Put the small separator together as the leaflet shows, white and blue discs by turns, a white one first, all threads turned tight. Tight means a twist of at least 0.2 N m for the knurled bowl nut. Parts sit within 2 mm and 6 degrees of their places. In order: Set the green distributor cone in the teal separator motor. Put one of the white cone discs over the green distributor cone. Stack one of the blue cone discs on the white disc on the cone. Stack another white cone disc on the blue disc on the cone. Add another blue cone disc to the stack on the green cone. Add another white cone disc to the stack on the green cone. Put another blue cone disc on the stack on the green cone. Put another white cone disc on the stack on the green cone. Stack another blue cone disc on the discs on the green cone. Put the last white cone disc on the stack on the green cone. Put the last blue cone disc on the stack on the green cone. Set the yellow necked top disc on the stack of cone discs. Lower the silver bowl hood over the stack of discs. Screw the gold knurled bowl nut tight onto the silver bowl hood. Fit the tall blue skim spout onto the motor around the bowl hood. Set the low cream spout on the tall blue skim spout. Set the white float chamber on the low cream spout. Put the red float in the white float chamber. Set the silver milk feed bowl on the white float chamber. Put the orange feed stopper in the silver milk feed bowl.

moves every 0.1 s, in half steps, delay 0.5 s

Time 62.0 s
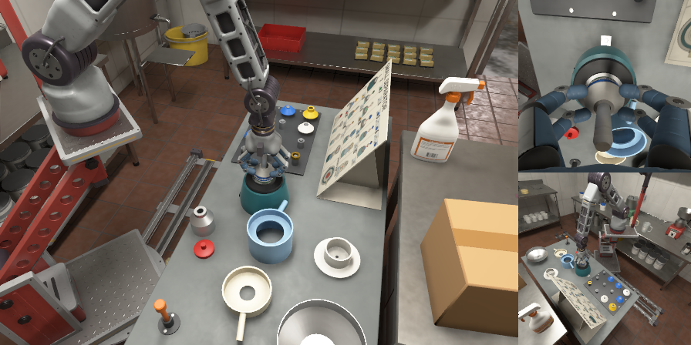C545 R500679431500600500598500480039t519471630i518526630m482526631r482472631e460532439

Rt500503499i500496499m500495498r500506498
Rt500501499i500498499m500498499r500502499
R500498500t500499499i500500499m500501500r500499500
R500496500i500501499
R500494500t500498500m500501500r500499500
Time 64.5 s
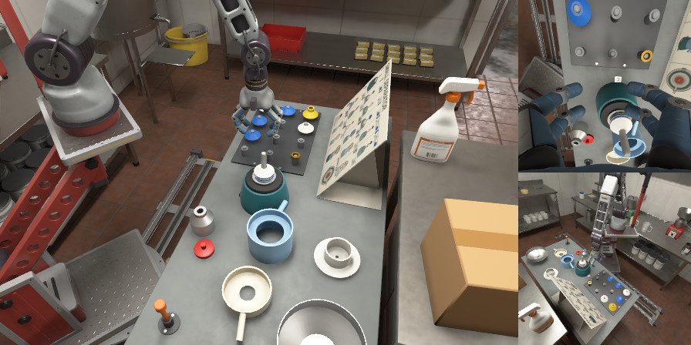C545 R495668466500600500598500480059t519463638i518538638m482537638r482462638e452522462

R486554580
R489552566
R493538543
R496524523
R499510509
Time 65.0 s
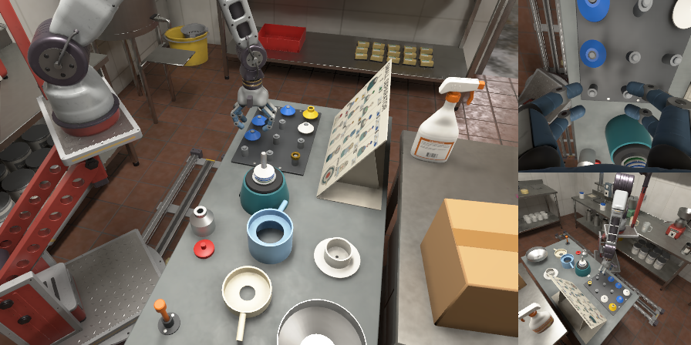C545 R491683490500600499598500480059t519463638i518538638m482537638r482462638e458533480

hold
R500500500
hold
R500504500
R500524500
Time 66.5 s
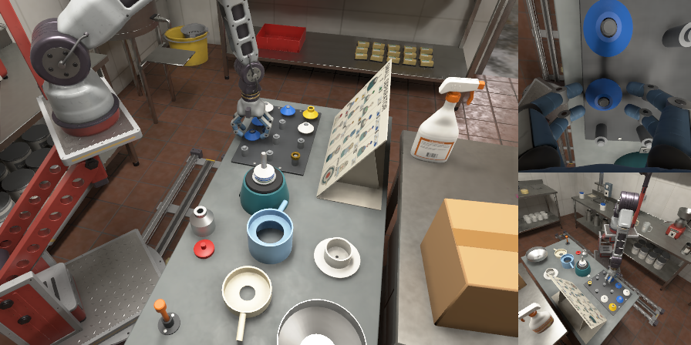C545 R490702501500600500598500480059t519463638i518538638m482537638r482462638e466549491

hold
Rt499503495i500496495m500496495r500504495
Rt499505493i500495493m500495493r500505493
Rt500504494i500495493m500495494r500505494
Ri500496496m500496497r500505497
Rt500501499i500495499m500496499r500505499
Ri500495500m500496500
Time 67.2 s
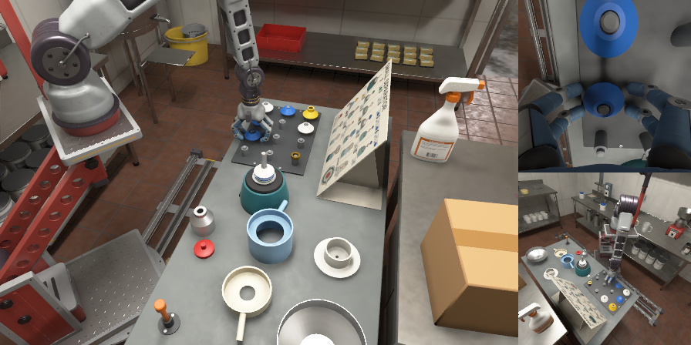C545 R490704501500600500598500480059t519463638i518538638m482537638r482462638e467551491

Rt500502500i500495500m500495500r500505500
Rt500503500i500500499m500495500r500501500
Rt500504500i500501500m500498500
Rm500500499
Rt500502499i500497500m500497499r500503499
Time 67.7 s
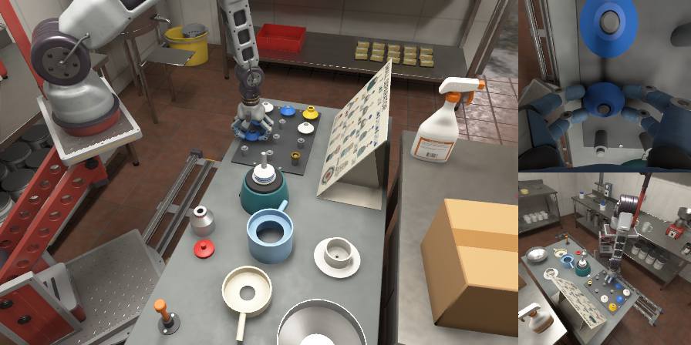C545 R490704501500600500598500480046t518468631i518530631m482530631r482471631e467551491

Rt500504498i500493498m500492497r500507498
R500498500
R500492500
R500478500m500494498
R500454500
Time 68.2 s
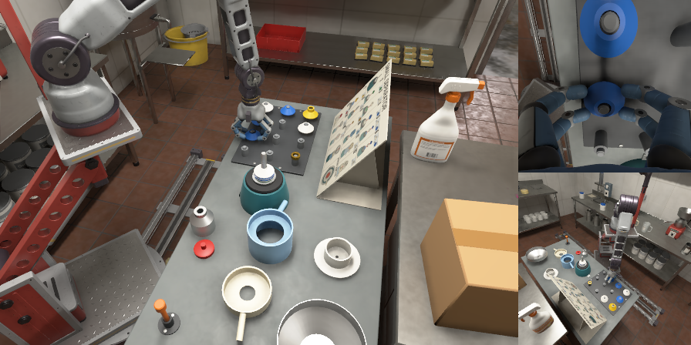C545 R490704501500600500598500480042t518471631i518529631m482528631r482471631e467551491

R502432493
R505416479
R508414454
R509422430
R513430413
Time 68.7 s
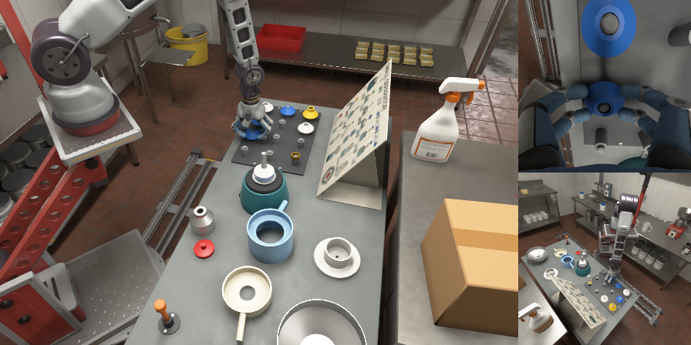C545 R490701501500600500598500480039t518472630i518527630m482526630r482473630e464547490

R515434406
R515438402
R515438402
R515438402
R513436402
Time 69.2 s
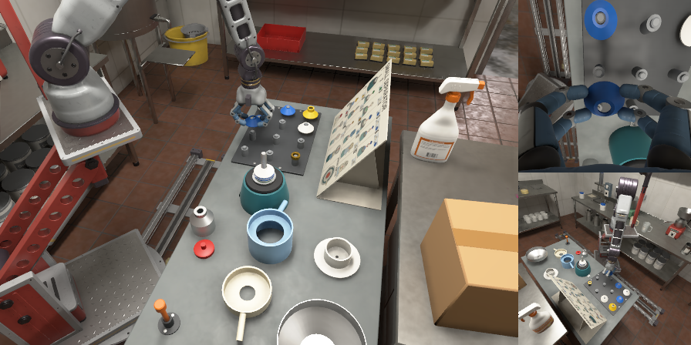C545 R491680490500600500598500480039t518472630i518527630m482526630r482473630e456529477

R515438402
R515438400
R515448402
R515468406
R512500420
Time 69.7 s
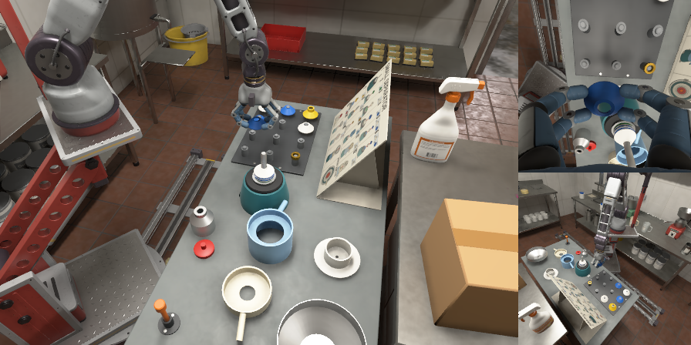C545 R495664464500600501598500480039t518472630i518527630m482526630r482473630e448518458

R508534439
R506548461
R503540481
R502522493
R499510498
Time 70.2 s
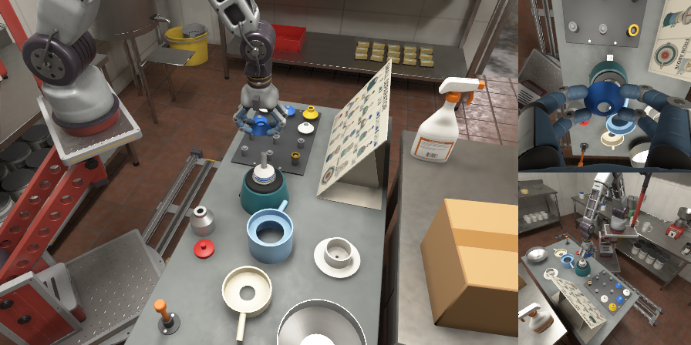C545 R499651439500600501598500480039t518472630i518527630m482526630r482473630e443514445

hold
hold
hold
R500522500
R500542500
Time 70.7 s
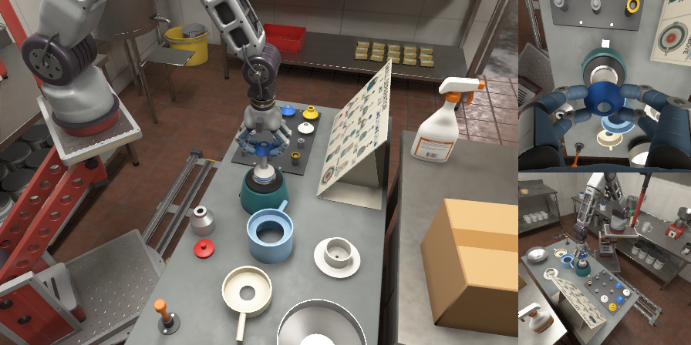C545 R500660431500600500598500480039t518472630i518527630m482526630r482473630e448520441

R500542500
R499528498
R499530498
R500540500
R501546502
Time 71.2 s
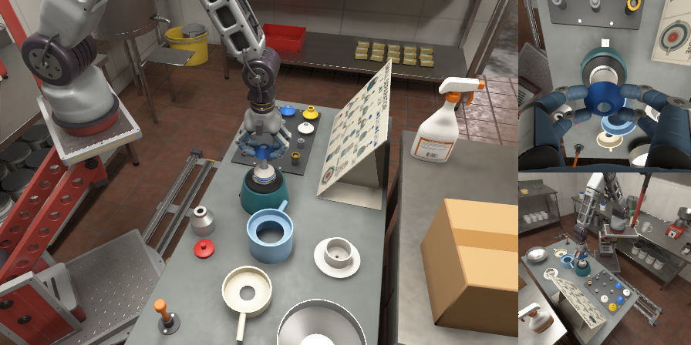C545 R500664431500600500598500480039t518472630i518527630m482526630r482473630e451522441

R500542500
R500530500
R500516500
R500506500
hold
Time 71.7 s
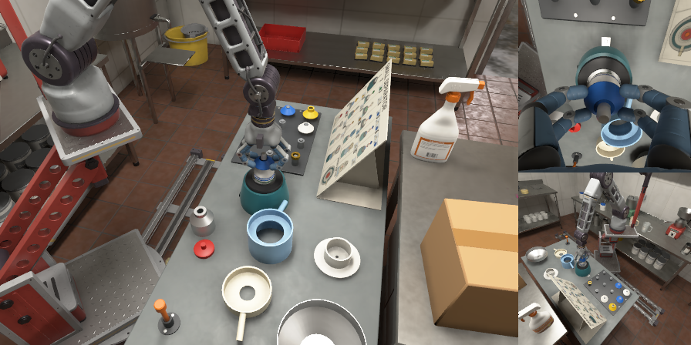C545 R500674431500600500598500480039t518471630i518527630m482526630r482473630e457528439

hold
Ri500495498m500495499
Rt500502499i500497499m500497499r500503499
R500498500t500501500i500499500m500499500r500501500
R500496500t500499500i500501500m500501500r500499500
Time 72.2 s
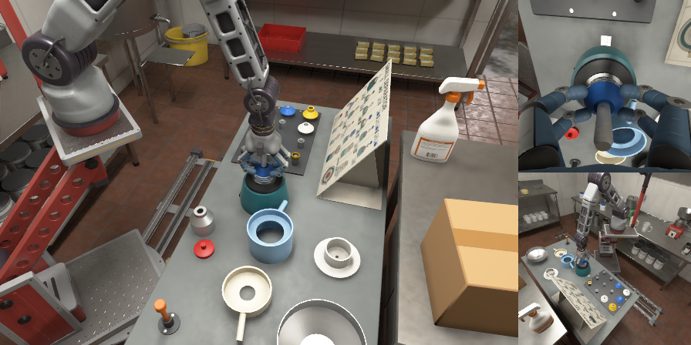C545 R500678431500600500598500480039t518471630i518527630m482526630r482473630e459531439

R500496500
R500494500t500498500i500502500m500502500r500498500
R500490500t500498500r500498500
R500486500t500495502i500505501m500505499r500495501
R500480500t500493507i500508506m500509506r500492506
R501466502t500494507i500508507m500509507r500492507
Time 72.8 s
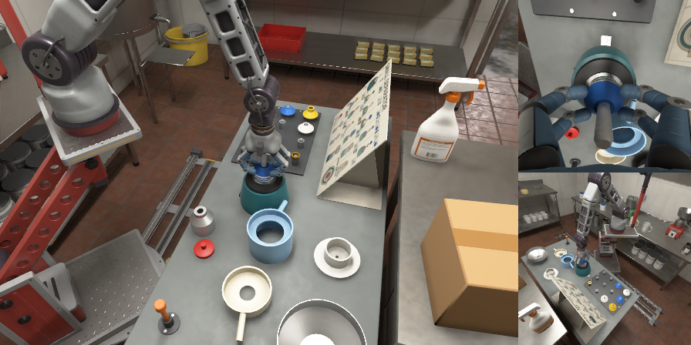C545 R500678431500600500598500480041t518471631i518528630m482527631r482472631e459531439

R501442502t500498504
R506428510t500500501
R515430528i500500501r500500501
R526450550
R535480572
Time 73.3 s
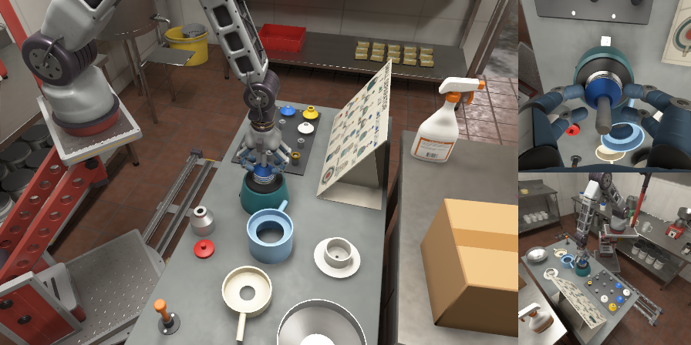C545 R500673431500600500598500480057t518463636i518536635m482535635r482464636e456528440

R542508586t500499500
R545528594
R547534593
R545538594
R545536594
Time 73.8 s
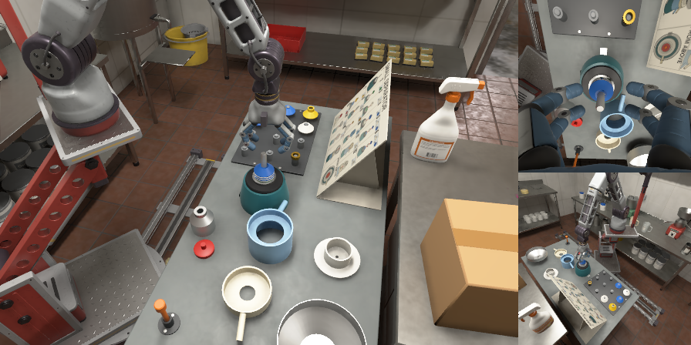C545 R505659441500600500598500480058t518463638i518537638m482538637r482462638e450520447

R545536594
R545536594
R545536594
R547536593
R547538593
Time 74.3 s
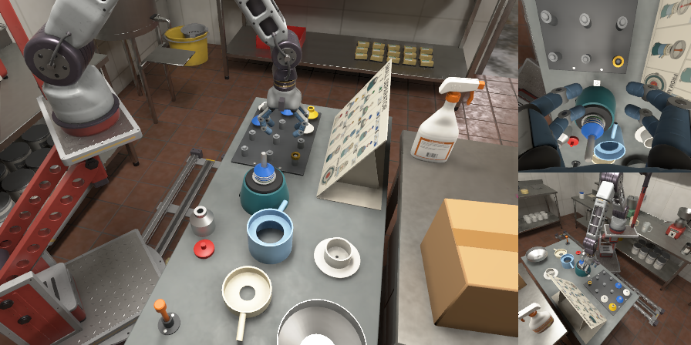C545 R517667466500600500598500480059t518463638i518537638m482538637r482462638e460530461

R545538592
R542540591
R538544580
R530552561
R520552540
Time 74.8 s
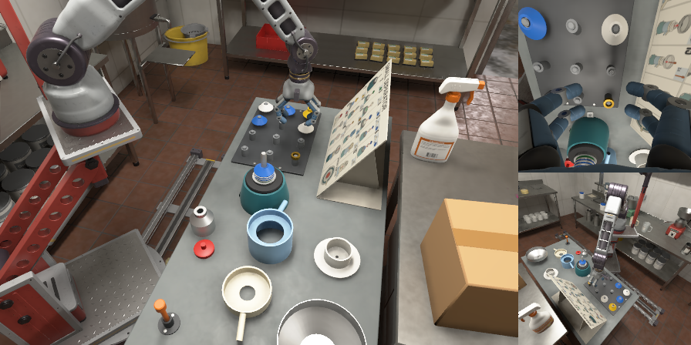C545 R529677491500600500598500480059t518463638i518537638m482538637r482462638e468544476

R510540520
R505524507
hold
R500504500
hold
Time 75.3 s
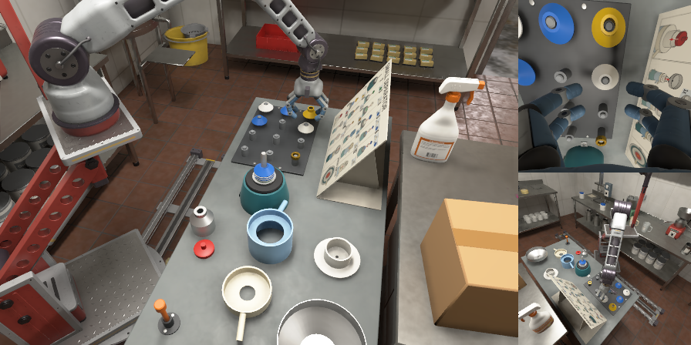C545 R538689509499600500598501480059t518463638i518537638m482538637r482462638e473562487

hold
R498524501
R498548501
R498556501
R500542500
R500530500
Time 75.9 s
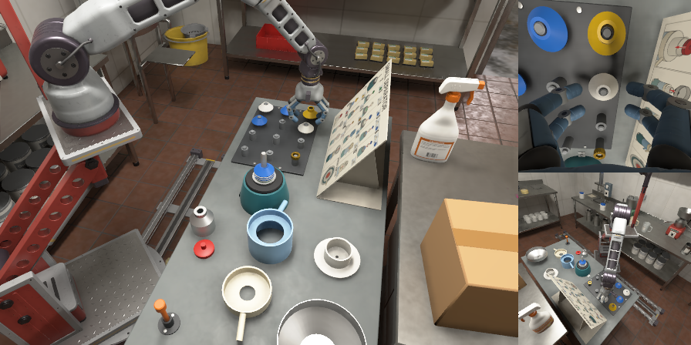C545 R538692510500600500598500480059t518463638i518537638m482538637r482462638e474564488

R498520501
R500508500
hold
hold
hold
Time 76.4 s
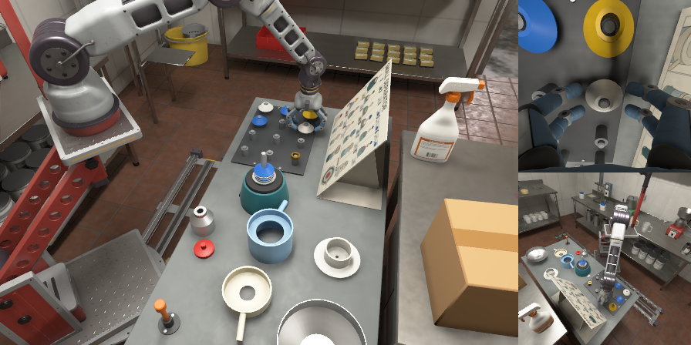C545 R538702510500600500598500480059t518463638i518537638m482538637r482462638e476573488

Rt500504495i500497495m500496495r500504495
Rt500505493i500495493m500495493r500505493
Ri500495494m500495494r500505494
Ri500495497m500495497r500505496
Rt500501499i500495499m500495499r500505499
Rt500501500m500495500
Rt500503500i500495500m500495500r500505500
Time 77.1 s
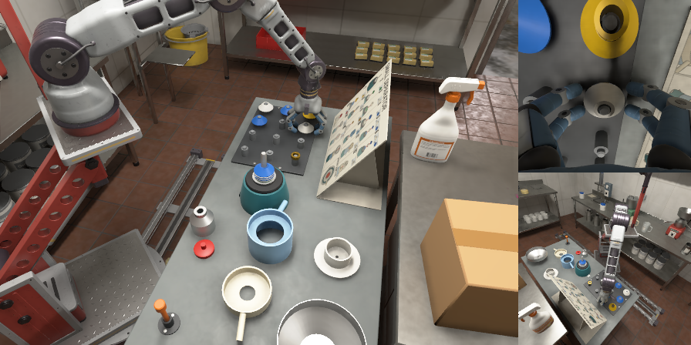C545 R538704510500600500598500480054t518465635i518535635m482535635r482465636e476574489

Rt500503500i500499500m500499500r500500499
Rt500504500m500501500
Rt500505500
Rt500502500i500496499m500497499r500503500
Rt500503499i500492498m500492498r500506499
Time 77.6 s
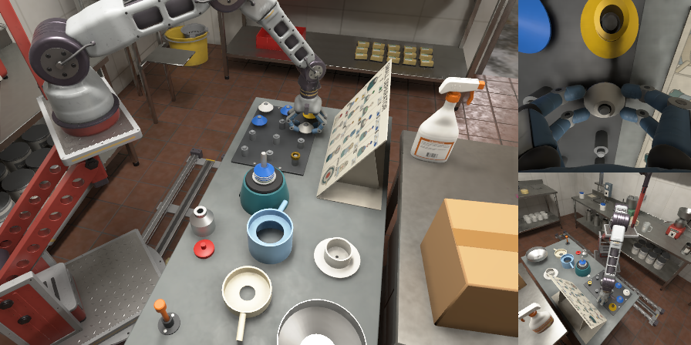C545 R538704510500600500598500480044t518468631i518529631m482528631r482471631e476574489

R500498500i500492497
R500494500i500494498r500505498
R500480500m500495498
R499458498
R496436489r500506498
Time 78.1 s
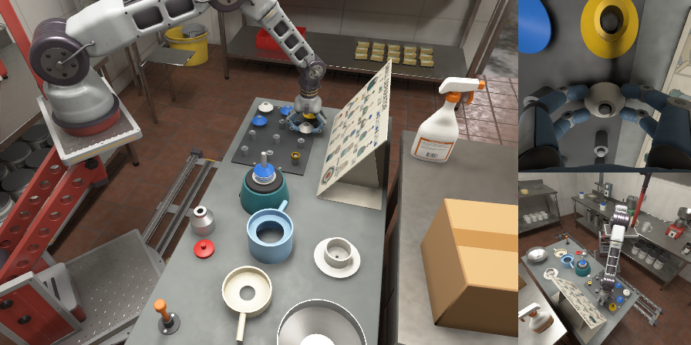C545 R538704510500600500598500480039t518472631i518527631m482527630r482472630e476573489

R487426473
R477426451
R466434430
R458442414
R455448408
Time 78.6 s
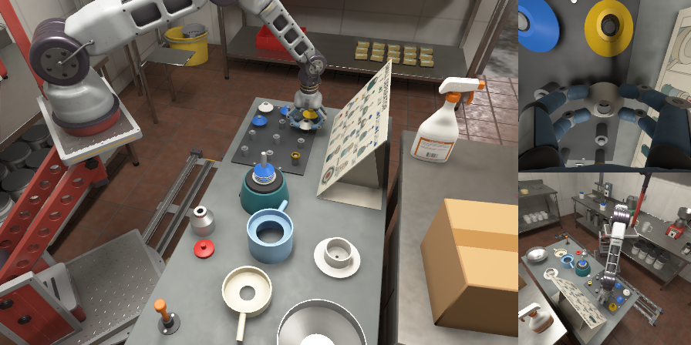C545 R538696509500600500598500480038t518472631i518526630m482527630r482472630e475567488

R455448406
R455448406
R455448406
R455450408
R455450408
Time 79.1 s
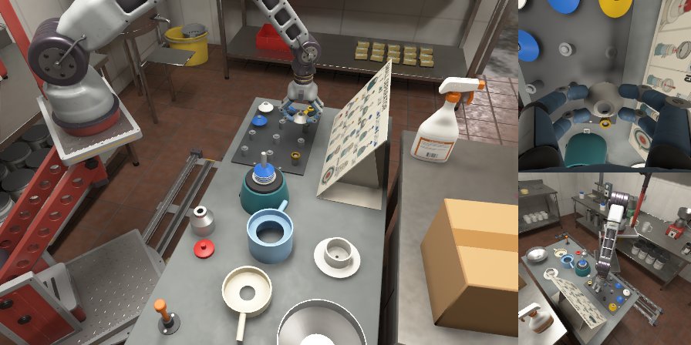C545 R529679491500600500598500480038t518472631i518526630m482527630r482472630e468546476

R455450408
R455448406
R455448406
R455456408
R456468410
